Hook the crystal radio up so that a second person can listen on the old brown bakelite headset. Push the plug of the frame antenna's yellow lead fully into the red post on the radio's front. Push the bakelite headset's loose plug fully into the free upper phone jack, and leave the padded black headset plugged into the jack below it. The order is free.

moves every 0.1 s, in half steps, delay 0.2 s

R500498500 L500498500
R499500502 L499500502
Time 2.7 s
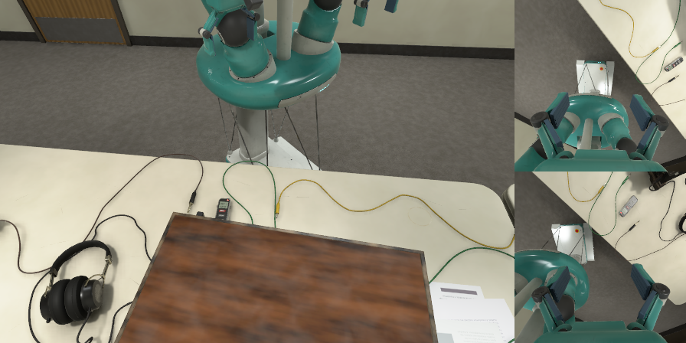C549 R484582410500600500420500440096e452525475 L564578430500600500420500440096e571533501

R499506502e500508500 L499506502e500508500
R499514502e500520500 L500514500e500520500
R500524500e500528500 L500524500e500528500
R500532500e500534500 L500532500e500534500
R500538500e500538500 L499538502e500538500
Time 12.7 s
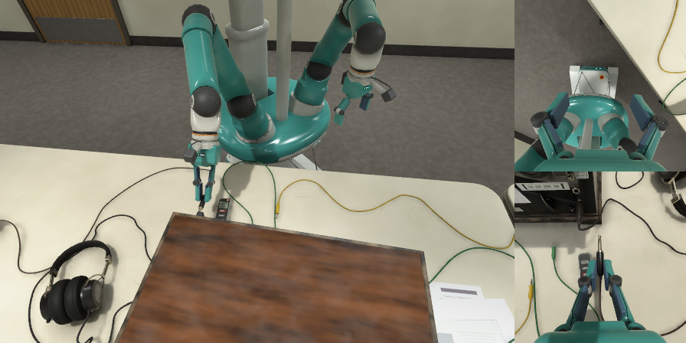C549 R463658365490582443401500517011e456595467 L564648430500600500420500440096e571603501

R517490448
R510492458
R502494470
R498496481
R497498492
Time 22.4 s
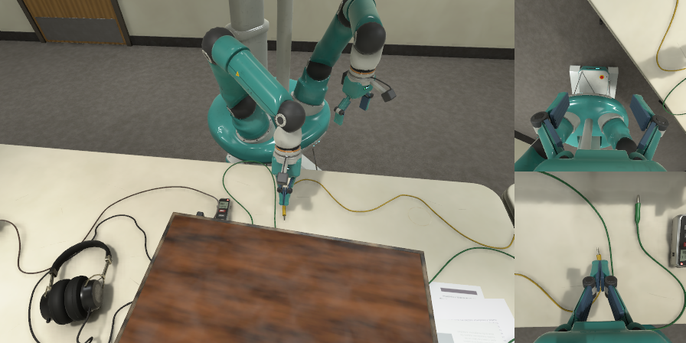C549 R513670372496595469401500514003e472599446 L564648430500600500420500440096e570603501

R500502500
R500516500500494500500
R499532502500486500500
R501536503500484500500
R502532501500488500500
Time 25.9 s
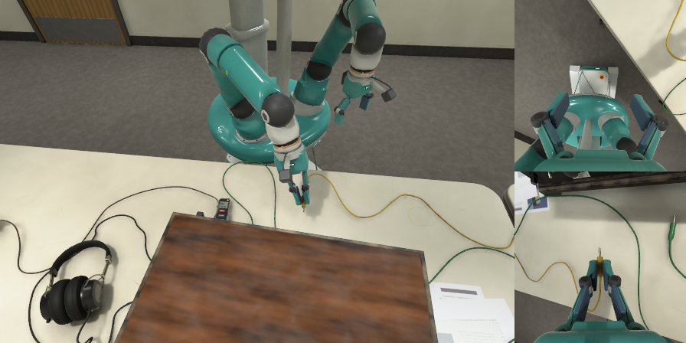C549 R526657363532588465407536506008e470600445 L564648430500600500420500440096e571603501

R550466467495504466500
R549468464495506466500
R549470464496506464500
R549468464496504464500
R550470463496504464500
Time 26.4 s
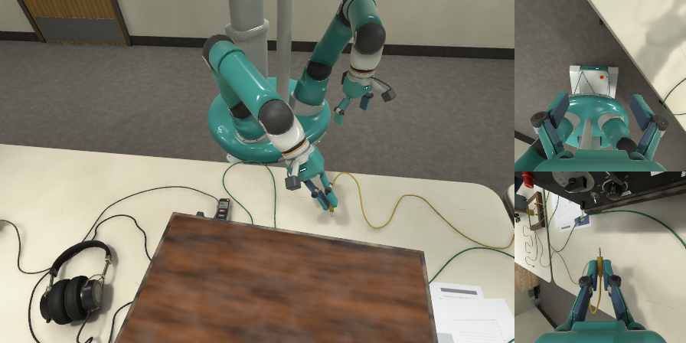C549 R538649354554574460422562508008e472602441 L564648430500600500420500440096e571603501

R548472462496504464500
R546472458495504466500
R544472457495504466500
R545474455496504464500
R539478454495504466500
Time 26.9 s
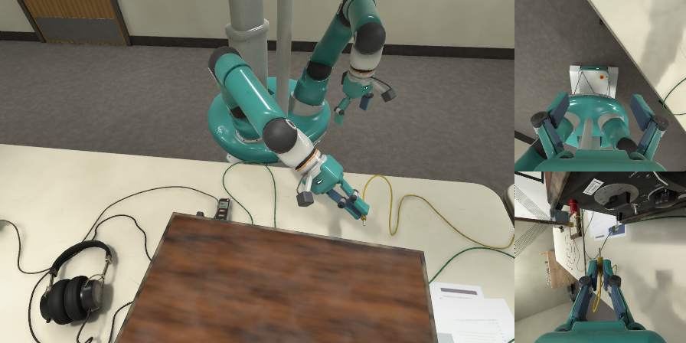C549 R552642343573551455446584508008e476606434 L564648430500600500420500440096e571603501

R529482456496504476500
R520484461498502486500
R512488468
R503494477
R499496488
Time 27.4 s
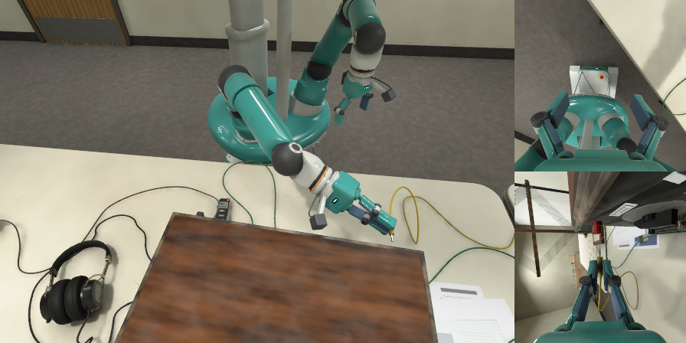C549 R560637331581533452466594506008e482614425 L564648430500600500420500440096e571603501

R499496497
hold
hold
hold
R497498496
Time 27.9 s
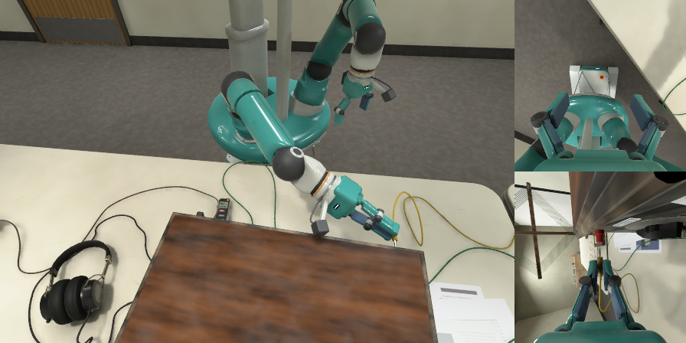C549 R560637328581532452466594506008e484617422 L564648430500600500420500440096e571603501

R496498491500502500500
R495500488
R496498489
R496496489
R496496489
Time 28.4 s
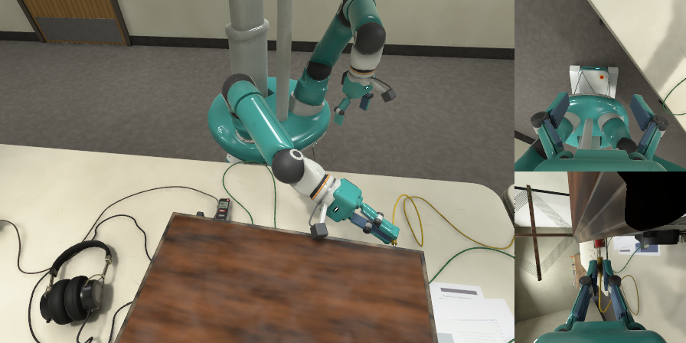C549 R560637326581533451466594507008e485619421 L564648430500600500420500440096e571603501

R496498489
R496498487498502499500
hold
R497500492
R497500492
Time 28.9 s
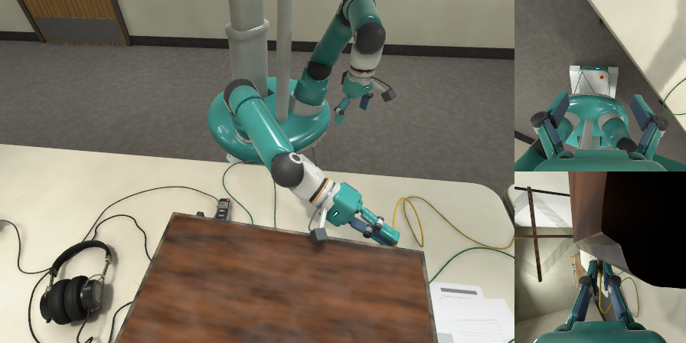C549 R559637324581532451466594506008e485621419 L564648430500600500420500440096e571603501

R496500491
hold
hold
R497502492496502485500
R496504489493502470500
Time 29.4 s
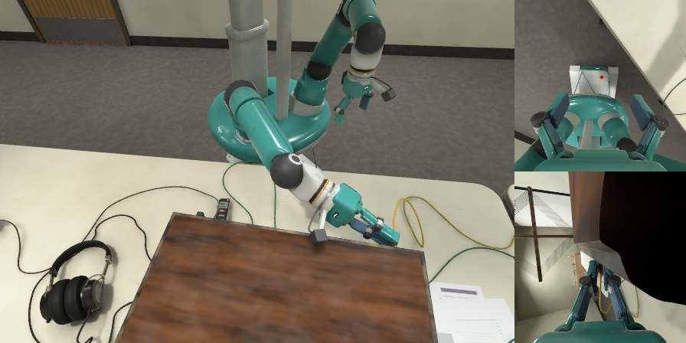C549 R559637324581532452467594506008e486622419 L564648431500600500420500440096e570603501

R496504489493502465500
R496504491495504466500
R495504493496504471500
R495502493497504483500
R495500493502504505500
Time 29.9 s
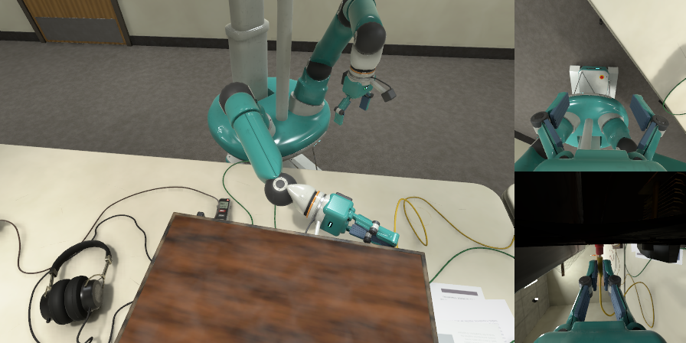C549 R559638323587504451496600500008e482623417 L564648430500600500420500440096e571603501

R495498493507502526500
R495496493507502535500
R497496492504504536500
R497496492505504534500
R497496492505502534500
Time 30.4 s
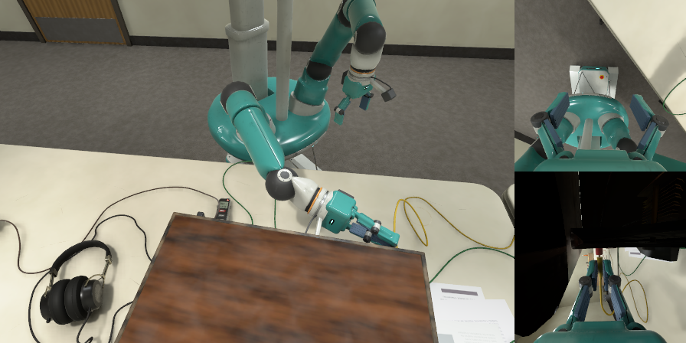C549 R559638323585521451478598504009e483622418 L564648430500600500420500440096e571603501

R497498492504502529500
R496498491503504517500
R496500491498502495500
R495502493495502475500
R495504493493502465500
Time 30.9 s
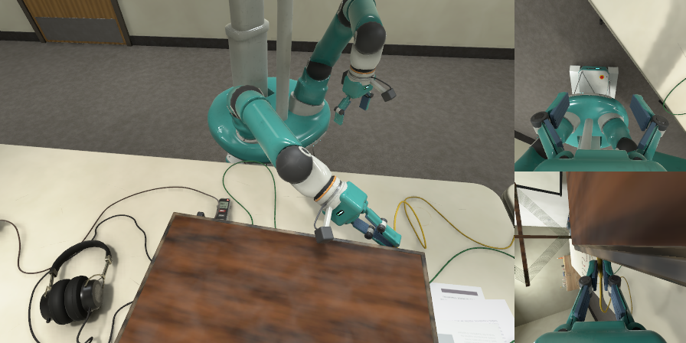C549 R559637323577542452457590508009e490625417 L564648431500600500420500440096e570603501

R495504493493504465500
R495504493495504466500
R493504492494504468500
R493504492496504473500
R493502492497504483500
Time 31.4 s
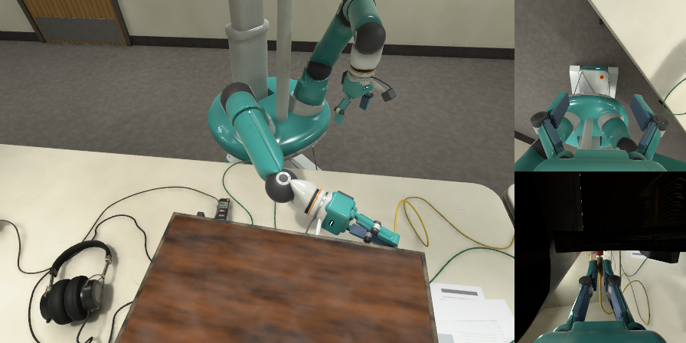C549 R559638323587511451488599501008e483623418 L564648430500600500420500440096e571603501

R493500492502504505500
R496498491507504526500
R496496491507504535500
R496496491507504535500
R496496491505504534500
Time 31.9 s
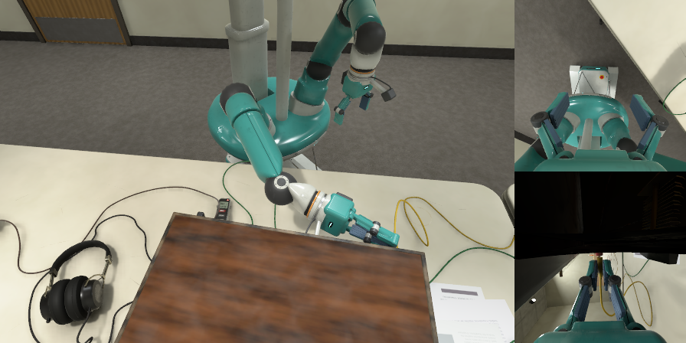C549 R559638322586514451485599503008e483623417 L564648431500600500420500440096e571603501

R496496489505502534500
R496496489504502529500
R495498488502504519500
R494500490498504495500
R494502490493502474500
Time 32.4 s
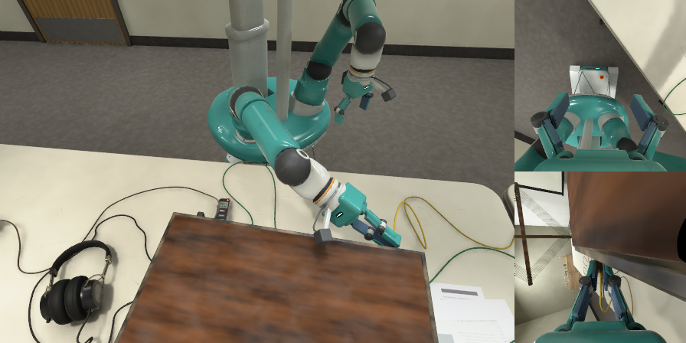C549 R559637322577543453456589508008e490626416 L564648431500600500420500440096e570603501

R494504490493502465500
R494504490493504465500
R494506490493506465500
R493504492495506466500
R493502492496504473500
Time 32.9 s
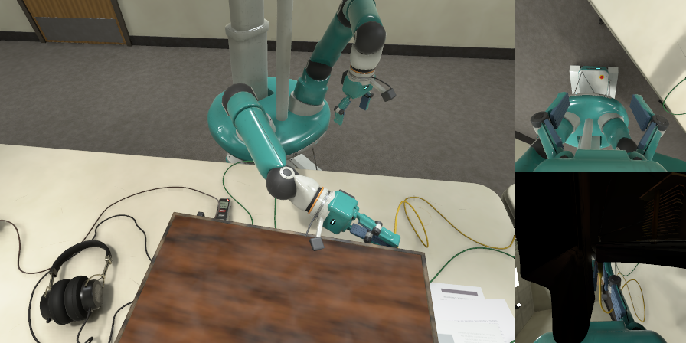C549 R559638322586514451485599502008e484623417 L564648431500600500420500440096e571603501

R493500492497504483500
R495496493502504505500
R495494493506504523500
R496494500504504520500
R496496504499502506500
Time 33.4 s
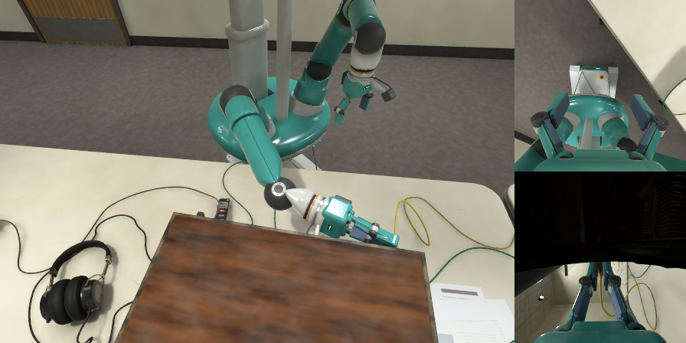C549 R559638322587507451492600501008e483624417 L564648430500600500420500440096e571603501

R496496504
R497496505
hold
hold
R498496499504500515500
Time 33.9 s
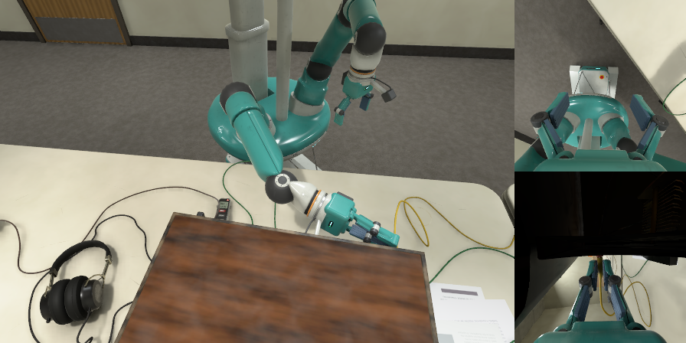C549 R559638322586512450487599502008e483622418 L564648430500600500420500440096e571603501

R499496493507500530500
R500496491507502535500
R498498490503502533500
R498498490502502528500
R498500490503502517500
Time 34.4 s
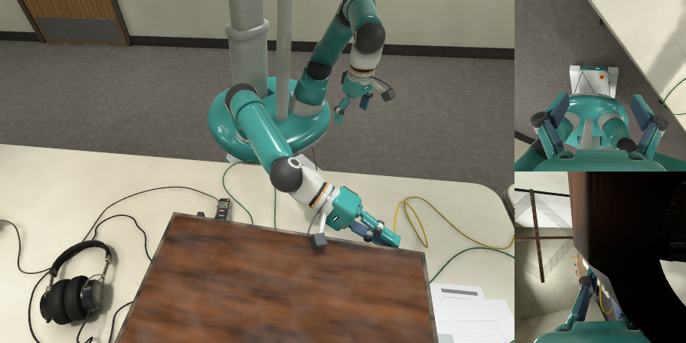C549 R559637322580536452463592507008e488624417 L564648431500600500420500440096e571603501

R498502490498502495500
R496504489493502474500
R496504491493502465500
R496506491493504465500
R496506491493504465500
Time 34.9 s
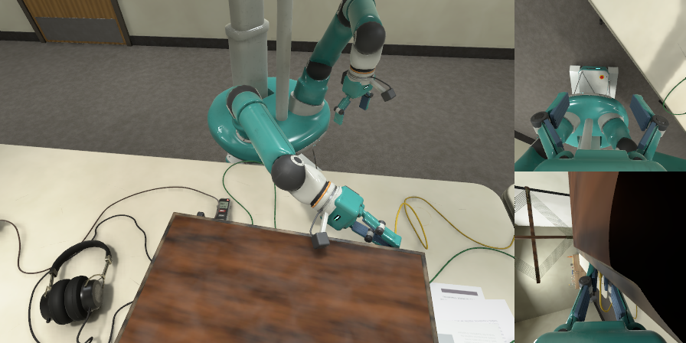C549 R559637322582531452468595505008e488624417 L564648431500600500420500440096e570603501

R496506491495504466500
R496504491496504473500
R496504491497504483500
R496500491502504505500
R496498491507504526500
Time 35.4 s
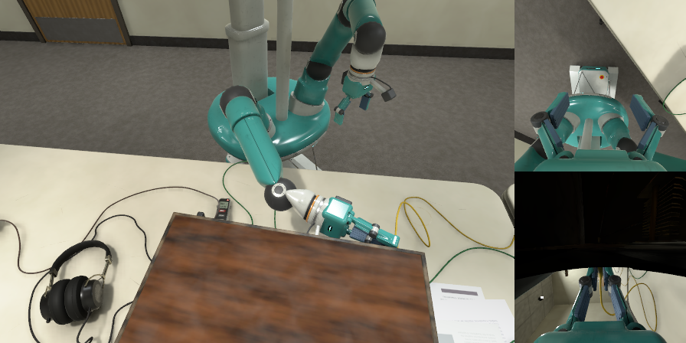C549 R559638321587502451497600500008e483624416 L564648430500600500420500440096e571603501

R496498491507504535500
R496498491505502534500
R498498490505502534500
R498498490505504534500
R496498489504504529500
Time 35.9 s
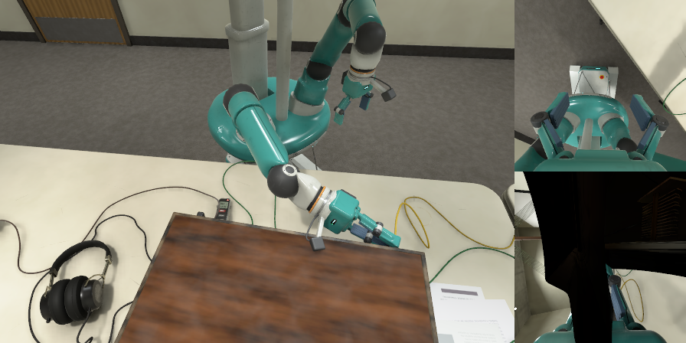C549 R559638321583527452472596505008e485623417 L564648431500600500420500440096e571603501

R496500489501502516500
R496500491496502494500
R496500491493502474500
R496500494492502467500
R496500494494504468500
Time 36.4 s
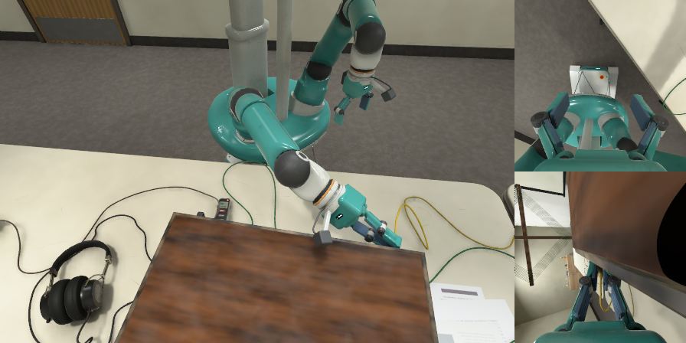C549 R559637321580537452462592507008e490626416 L564648431500600500420500440096e570603501

R496500500496504480500
R497498505
hold
hold
R499498497502500514500
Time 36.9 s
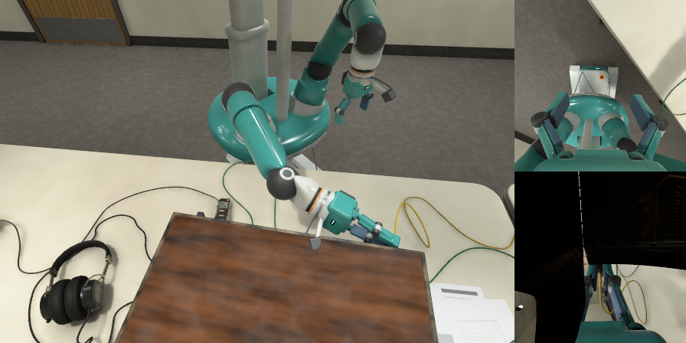C549 R559638322584520450479598504008e484622418 L564648430500600500420500440096e571603501

R497498492505500530500
R498498490505502534500
R497498487504502529500
R496502489500502504500
R496504489493502479500
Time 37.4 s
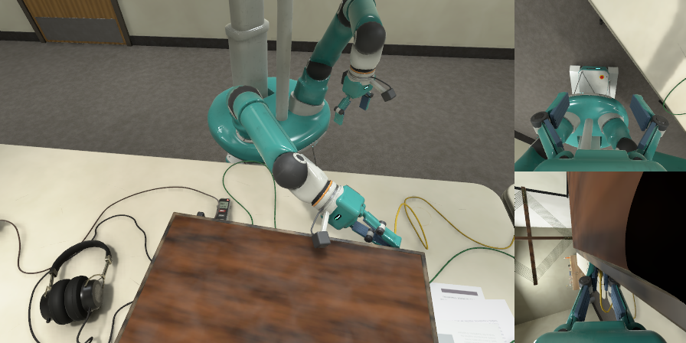C549 R559637321578541452458590508008e490626416 L564648431500600500420500440096e571603501

R496506489492504467500
R496506491493504465500
R494506490493504465500
R495506488495504466500
R495504488496506473500
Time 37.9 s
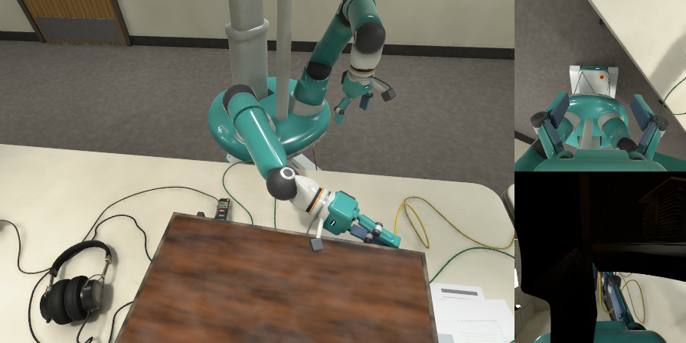C549 R559638321586514451485599502008e484624417 L564648431500600500420500440096e571603501

R495504488497506483500
R495502488502504505500
R496500489505504525500
R496498489505506534500
R497498487505504534500
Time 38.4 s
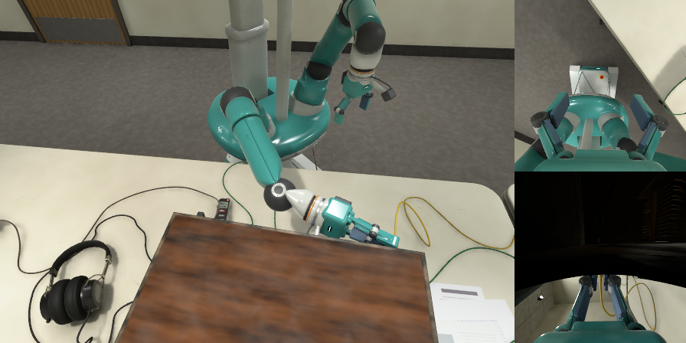C549 R559638321587508451492600501008e483625416 L564648431500600500420500440096e571603501

R497498487505504534500
R497498487505504534500
R497498487504502529500
R496500487503502517500
R496500487496502494500
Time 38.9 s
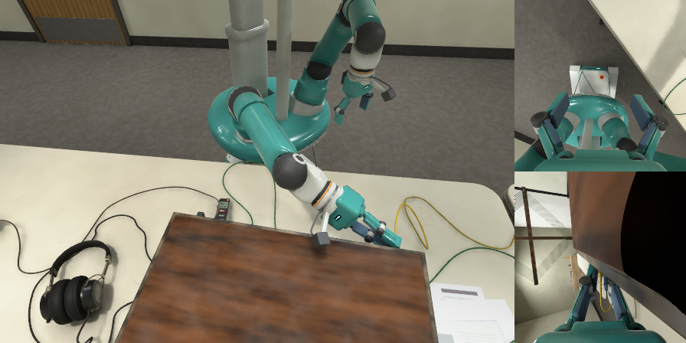C549 R559637321579538452460591508008e488625416 L564648431500600500420500440096e570603501

R496502489493504474500
R496502489492504467500
R496500491492504467500
R496500496495504479500
R496498503
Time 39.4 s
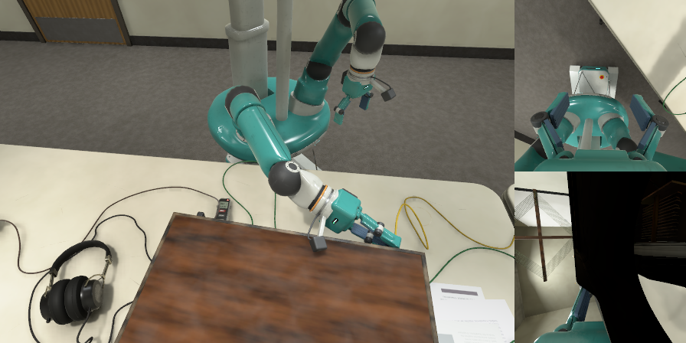C549 R559638321585522452477597504008e485624417 L564648431500600500420500440096e571603501

R498498504
hold
hold
R499498502500500500510
hold
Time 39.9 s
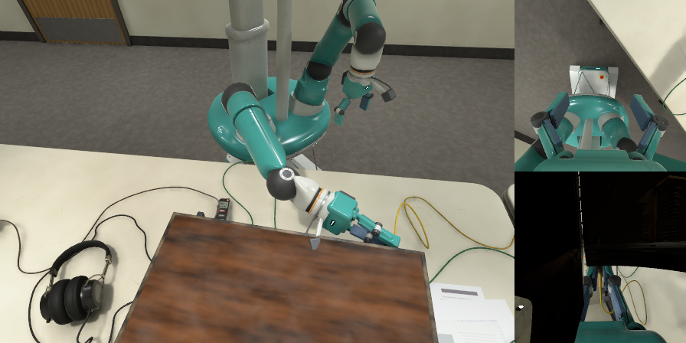C549 R559638321584519450480598504008e484623418 L564648430500600500420500440096e571603501

hold
hold
R497494501
hold
R496494503
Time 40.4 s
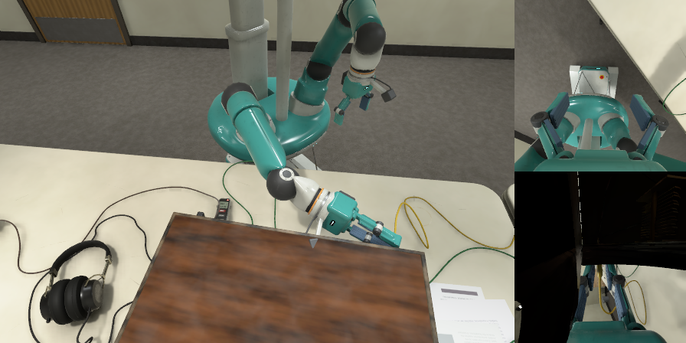C549 R559638322584519450480598504019e484623418 L564648430500600500420500440096e571603501

R482492513
R464486527500500500522
R452474546
R449468562500500500540
R457464568500500500540
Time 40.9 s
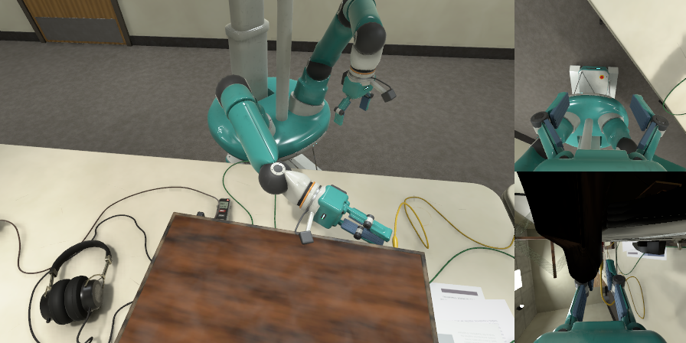C549 R552635327584519450480598504020e478616423 L564648430500600500420500440096e570603501

R469462567500498500540
R483468556502498501540
R491476540502500501540
R496486521500500500527
R499494506
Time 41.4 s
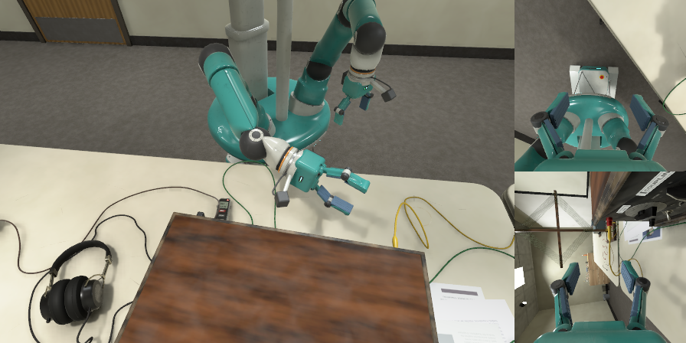C549 R544627343584519450480598504083e469604438 L564648430500600500420500440096e571603501

hold
hold
hold
hold
hold
hold
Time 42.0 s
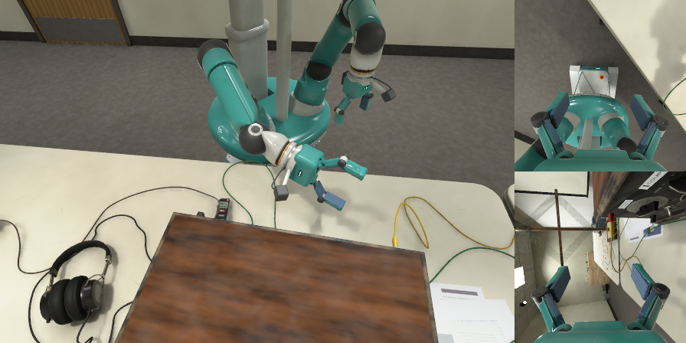C549 R544626344584519450480598504096e469604439 L564648430500600500420500440096e570603501

hold
hold
hold
hold
hold
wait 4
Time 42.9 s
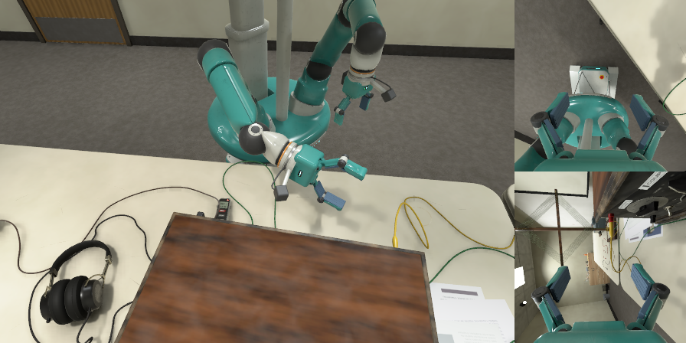C549 R544626344584519450480598504096e469604439 L564648430500600500420500440096e570603501

hold
hold
hold
hold
hold
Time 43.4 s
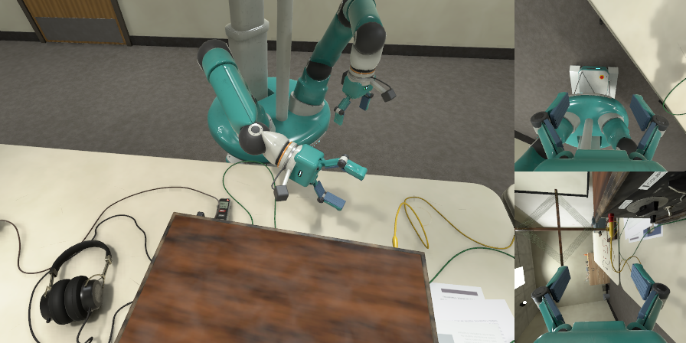C549 R544626344584519450480598504096e469604439 L564648430500600500420500440096e570603501

done
